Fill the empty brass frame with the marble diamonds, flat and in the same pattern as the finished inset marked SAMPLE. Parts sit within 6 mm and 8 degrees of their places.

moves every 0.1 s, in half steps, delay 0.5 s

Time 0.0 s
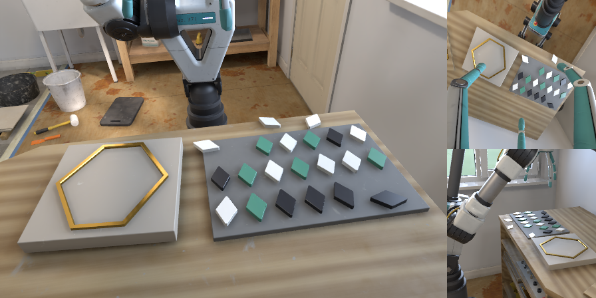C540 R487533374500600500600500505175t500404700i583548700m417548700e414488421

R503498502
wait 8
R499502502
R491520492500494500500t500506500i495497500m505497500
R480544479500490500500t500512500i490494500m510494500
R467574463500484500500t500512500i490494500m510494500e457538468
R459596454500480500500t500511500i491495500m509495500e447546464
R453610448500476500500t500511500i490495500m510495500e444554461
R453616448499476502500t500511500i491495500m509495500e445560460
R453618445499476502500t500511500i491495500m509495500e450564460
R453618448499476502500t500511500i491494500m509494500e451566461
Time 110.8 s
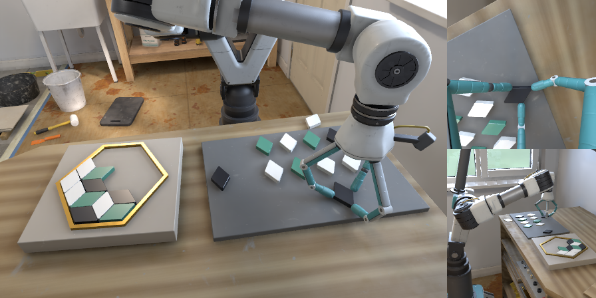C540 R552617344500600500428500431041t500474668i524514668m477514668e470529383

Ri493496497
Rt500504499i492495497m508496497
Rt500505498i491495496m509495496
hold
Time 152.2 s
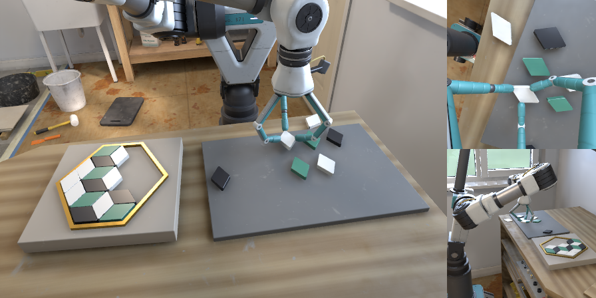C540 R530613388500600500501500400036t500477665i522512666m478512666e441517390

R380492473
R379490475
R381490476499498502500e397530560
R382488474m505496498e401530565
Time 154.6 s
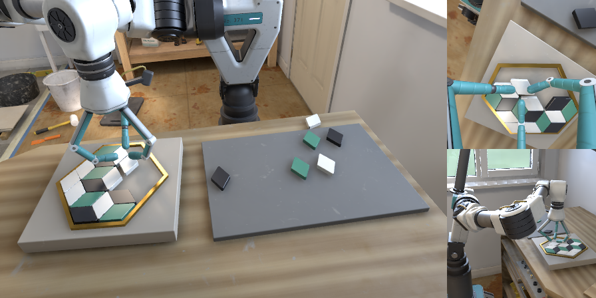C540 R446607368500600500506500400020t500483663i514508663m486508663e378538429

Rm498501501
R502482501t500496500i505502500m496503501
R502446501t500490500i509505500m491505500
R502420501t500497500i503502500m497502500
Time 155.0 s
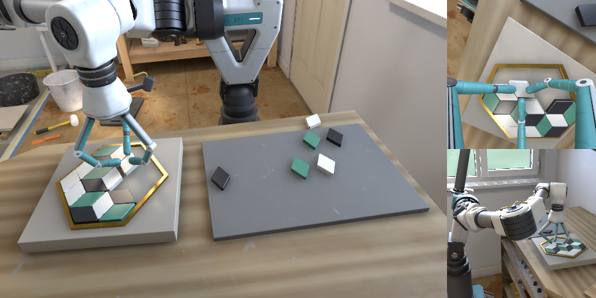C540 R446609368500600500506500400022t500481667i515509667m485509667e378539429

R503426502497500501500t500495500i505503500m495503500
R504448501496500499500t500492510i507504510m493504510
R508464496493500500500t500486524i512507525m487507525
R511468488493502500500t500486528i512507528m488507528
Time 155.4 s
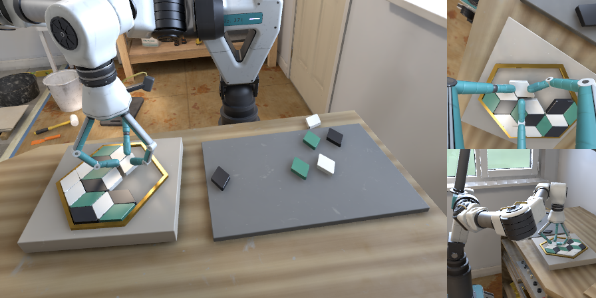C540 R446605368500600500506500400038t500474668i522512667m478513667e378539429

R514470483492502502500t500490517i508505516m492504516
R516472480493500500500t500484507i513508507m487507507
R519476476491500499500t500482502i516509503m484509503e508484496
R519480476491500499500t500484501i515508502m485509502e510486492
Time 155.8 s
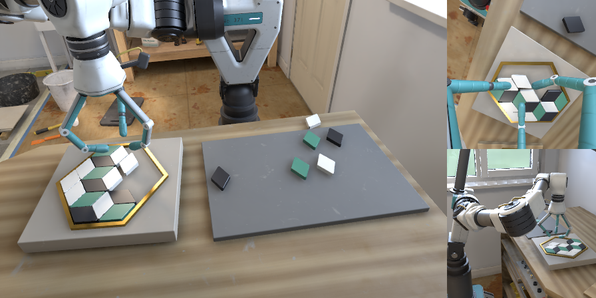C540 R446596367500600498506498400058t500465681i531518681m469518681e379536430

R519484476490500500500
R518488478490500500500i503502500
R514494483491502499500t500499500
R510496490
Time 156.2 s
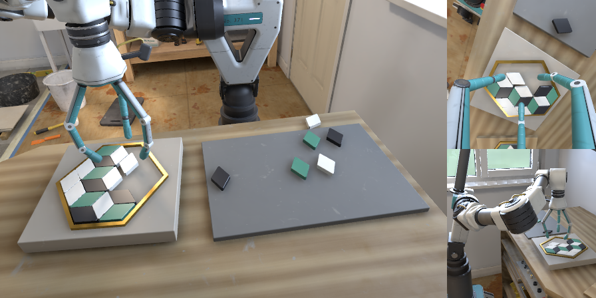C540 R449592363500600493505493400099t500444699i548528699m452528699e380533428

R506498495496500499500
R504506498
R503526502
R502542504
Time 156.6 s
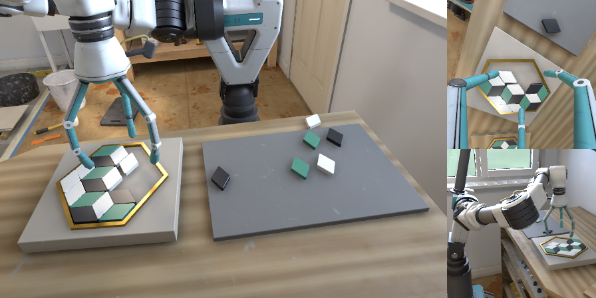C540 R452590359500599487505487401116t500436700i556532700m444532700e382531427

R501544503
R503538502
R503532502
R502528504
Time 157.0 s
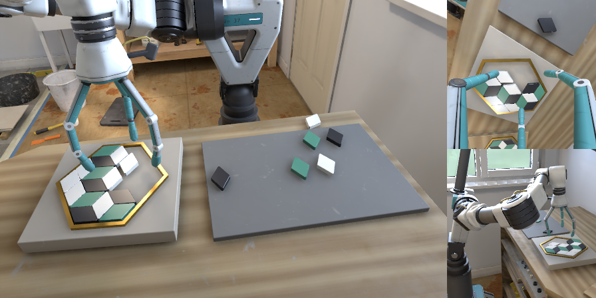C540 R452593358501599486505486401116t500436700i556532700m444532700e382532427

hold
R498506499
R492498487
R486498481
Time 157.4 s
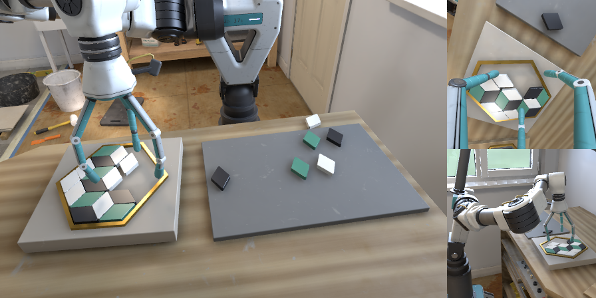C540 R452599358501599486505486401116t500436700i556532700m444532700e381535426

hold
R496492495
R503478502e502488504
R504456505t500504500i497498500m503498500
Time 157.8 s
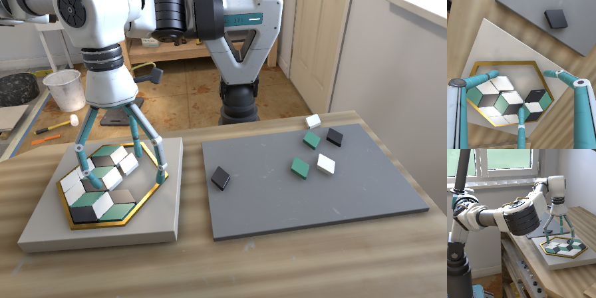C540 R451601357501599486505486401116t500436700i556532700m444532700e381536426

R507426507t500510500i492495500m508495500
R506414509t500503500i496498500m504498500
R505434506t500501500i500500499
Rt500503500i497499500m503499500
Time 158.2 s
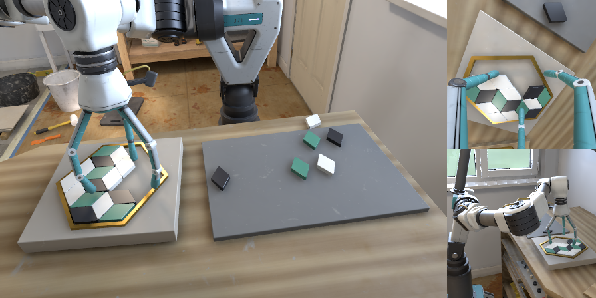C540 R450600355501599486505486401116t500436700i556532700m444532700e381536426

Rt500506500i493496500m507496500
Rt500501500i499499500m500499500
Rt500501500i499499500m501499500
hold
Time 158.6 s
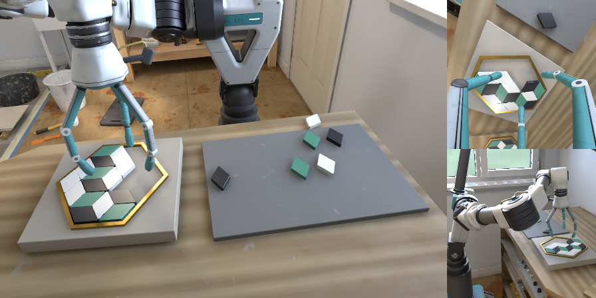C540 R451589356501599486505486401105t500441700i551529700m449529700e382531427

Rt500501500m501500500
hold
R501498503
hold
hold
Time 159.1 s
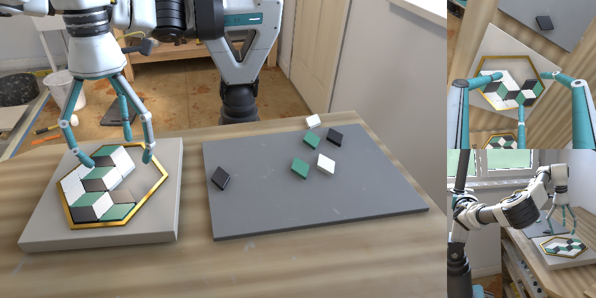C540 R450588356501599486505486401095t500446700i547527700m453527700e382531426

hold
R525494510502502501500t500502500i499499500m501499500
R552490519t500507500i494496500m506496500
R588494531504502501500t500512498i490494498m510494499e534468468
R612500539t500512491i489494493m510494493e546458461
R625506545506500499500t500512479i489494481m511494481
R629510545506502499500t500511473i490495472m510494471
R631514547506502499500t500503500i496498499m504498499
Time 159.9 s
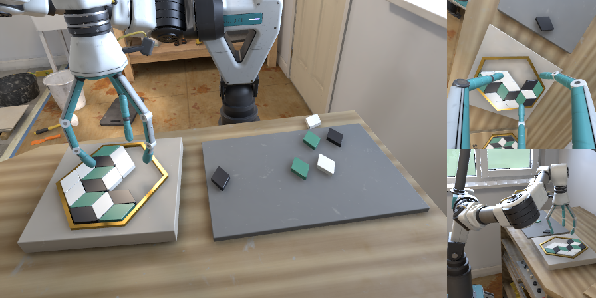C540 R453587357500599487504487401090t500449700i545526700m455526700e384530425

R631516547506502499500t500500497i502501498m499501498e579462445
R631516547506502499500t500501498i500500498m500500498
R629516545t500507491i493496490m507496490
R628518547506502499500t500500496i500500496m499500496
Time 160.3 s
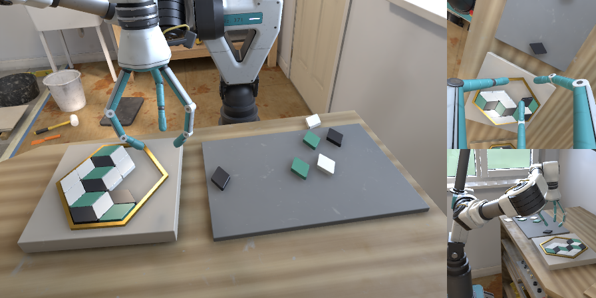C540 R476589365500599490503490401049t500468674i527516675m473515675e394522417

R627520544t500500499i500500499m499500500e599476452
R629520545506502499500t500503498i496498498m504498498e604478455
R629522545506502499500t500500499i500500499m501500500e609482459
R628524547t500503498i496498498m505498498e611488463
